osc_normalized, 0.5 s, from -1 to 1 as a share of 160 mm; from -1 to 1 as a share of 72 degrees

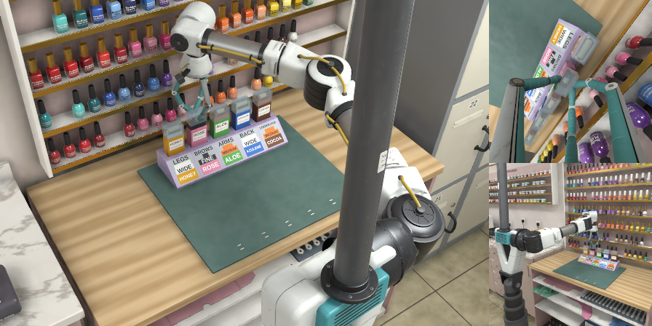R 779 -209 165, 6 0 -100, 100 -4 6, 16, tips 0 -26 197, 5 7 195, -5 7 195. Base. Camera -329 477 1192, 58 -45 -68, -59 -81 4

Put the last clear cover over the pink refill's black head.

[0.002, -0.002, -0.079, 0.000, 0.000, 0.000, 0.63, 0.000, 0.000, 0.000, 0.000, 0.000, 0.000, 0.000, 0.000, 0.000, 0.000, 0.000, 0.000]
